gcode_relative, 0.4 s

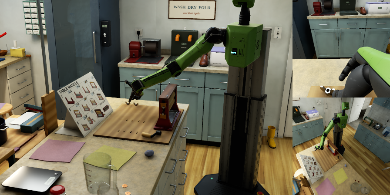R 292 -659 56, -2 -56 -83, -100 -3 4, 13, tips 15 27 125, 15 66 125, 6 44 75, -10 40 66. Base. Camera 2154 666 889, -79 -51 -34, -54 84 -1

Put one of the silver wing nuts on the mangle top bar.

G91 G1 X0.3 Y-10.1 Z-17.8 A2.9 B-0.4 C0.2 S12.9
